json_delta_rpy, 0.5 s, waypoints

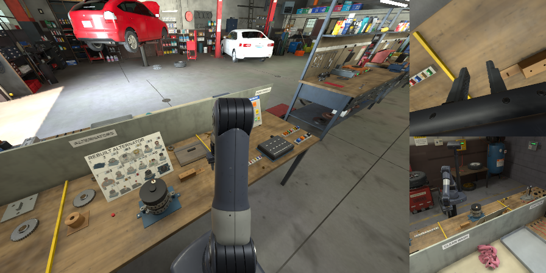R 435 -210 159, -1 0 -100, 21 98 0, 31. Base. Camera 15 110 821, 67 -39 -63, -50 -87 0

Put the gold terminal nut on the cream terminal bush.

{"arm": {"position": {"x": -36.7, "y": -184.7, "z": -43.4}, "rotation": {"roll": -0.1, "pitch": -0.2, "yaw": 17.3}}}
